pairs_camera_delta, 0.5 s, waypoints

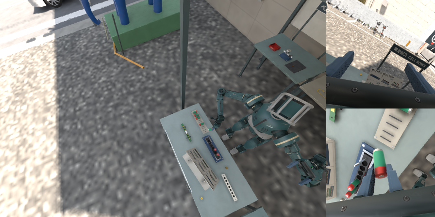R 585 236 1596, -12 65 75, 48 -63 61, 25. L 874 441 900, -88 48 -4, -47 -86 17, 110. Base. Camera 1743, -12 -44 -89

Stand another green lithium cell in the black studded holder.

R: position x=-4 y=+112 z=-38 rotation rx=-8.5 ry=+32.5 rz=+8.0 grip=-8 | L: position x=+0 y=+0 z=+0 | base forward=+0 left=+0 turn_left=+0.0
